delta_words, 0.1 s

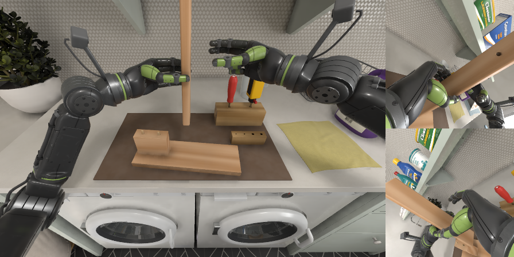R 53 113 378, -100 2 2, 2 -1 100, 86, tips 15 -4 124, 24 97 125, 6 98 125, -10 40 66, -21 39 59. L -19 153 381, 100 2 -3, -3 0 -100, 51, tips 14 -12 125, 20 -78 125, 3 -78 126, -12 -78 121, -27 -73 109. Base. Head 0 41. Camera 440, 0 66 75, 100 0 0

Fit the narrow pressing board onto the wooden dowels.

R left 5 up 1 near 1 tipaway 0 close 1t500501500i500501500m500499500r500500500l499500500 L right 2 up 2 near 2 tipright 2 close 15t503449481i500529492m501519494r500505499l500503500 B500500500 E499500
